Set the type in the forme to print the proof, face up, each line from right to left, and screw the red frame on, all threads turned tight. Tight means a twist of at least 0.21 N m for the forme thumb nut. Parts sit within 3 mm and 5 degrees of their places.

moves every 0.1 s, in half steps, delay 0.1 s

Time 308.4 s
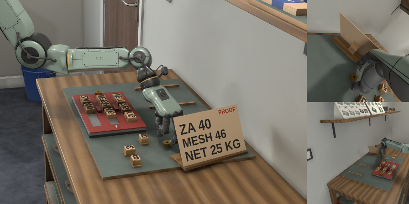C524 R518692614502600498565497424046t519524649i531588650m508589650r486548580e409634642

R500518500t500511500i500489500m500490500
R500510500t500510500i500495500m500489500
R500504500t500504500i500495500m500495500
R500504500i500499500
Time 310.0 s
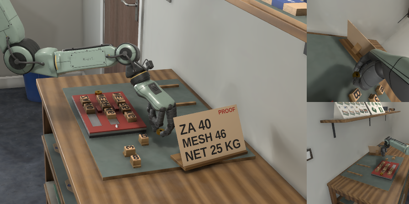C524 R511687618503600499581497442017t520538648i531575650m508575650r486550570e397640641

R439492525500438500500r500501498
R439492525500438500500
R439492525502438500500
R437492527502436502500
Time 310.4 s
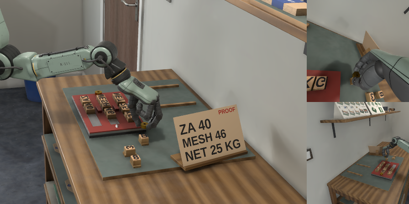C524 R498685623504600499599496484017t520538648i531575650m508575650r486551567e382645640

R437492527500436502500
R439492525500438502500
R446496522502444502500
R456500518502454502500
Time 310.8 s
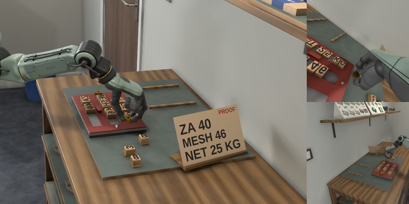C524 R484683629504600500595496532017t520538648i531575650m508575650r486551567e375647640

R469506512502468502500
R485512508502482502500
R494514503
R498508500500498502500
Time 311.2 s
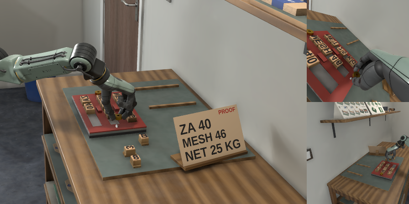C524 R477684632504600502584496554017t520538648i531575650m508575650r486551567e374647639

hold
hold
hold
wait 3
R498510500
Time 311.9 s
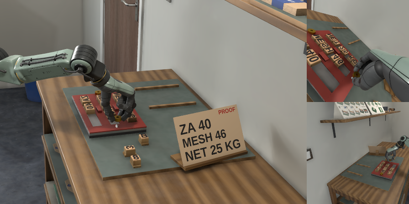C524 R477685632503600502583497555017t520538648i531575650m508575650r486551567e374647639

R498520500t501517495r500501500
R498518500500510500500
R498512500500524500500
R498508500500532500500
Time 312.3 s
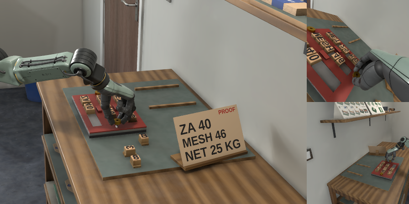C524 R476688632503600502585497553017t520538648i531574650m508575650r486552567e372647640

R498506500500536500500
R498504502498546500500
R498502500498556500500t501516496m499492497
R498502500500558500500
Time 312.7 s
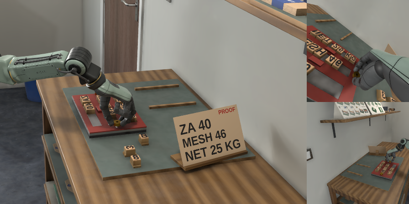C524 R476689632503600501597497526017t519538648i531574650m508575650r486552567e366648643

R498502500500552500500
R500502500498534500500t502514496i499492498
Rt502513496m500493497
Rt502512496
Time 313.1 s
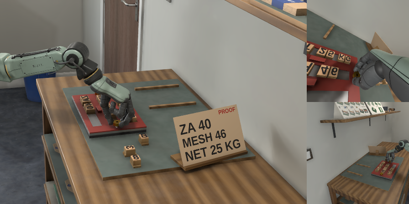C524 R476689633503600500599497490017t519538649i531574650m507574650r486552567e361648645

Ri499493498m500494498
R499502496500498500500t501509497i499494498m500495498
R496502482500482500500t500504499i499498499m500498499
R493502463500464500500t499500500i499500500m500501500
